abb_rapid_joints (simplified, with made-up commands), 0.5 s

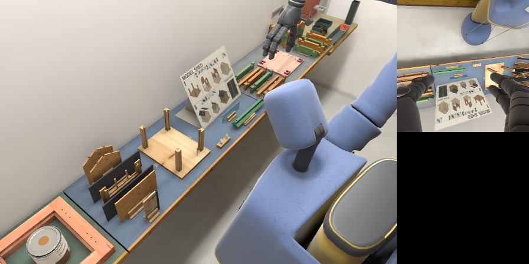R joints 12 140 10 117 -72 63 37, 470 -447 438, 1 21 -98, -4 98 21, 122, tips 0 -75 177, 15 70 178, -15 70 178. Torso joints 507. Base. Camera -148 535 1066, 53 -47 -70, -65 -76 2
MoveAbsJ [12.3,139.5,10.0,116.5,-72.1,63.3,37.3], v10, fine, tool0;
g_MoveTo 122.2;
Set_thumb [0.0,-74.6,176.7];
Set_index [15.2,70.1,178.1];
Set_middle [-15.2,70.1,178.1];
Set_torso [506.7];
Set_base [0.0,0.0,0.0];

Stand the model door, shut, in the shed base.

MoveAbsJ [26.1,120.4,3.8,125.5,-69.5,65.0,42.9], v200, fine, tool0;
g_MoveTo 87.1;
Set_thumb [0.0,-60.1,176.7];
Set_index [15.2,47.0,178.0];
Set_middle [-15.2,47.0,178.0];
